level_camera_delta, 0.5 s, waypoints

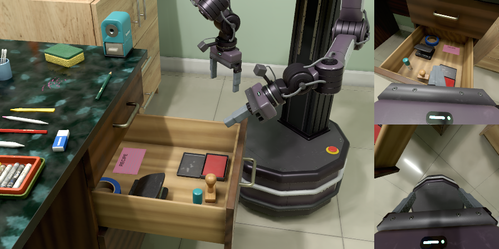R 117 672 1270, 0 100 0, -55 0 83, 110. L 104 621 944, -82 57 -6, -7 0 100, 0. Camera 827, -1 55 83, 100 1 0

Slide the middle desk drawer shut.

R500500500500500500500 L584563483
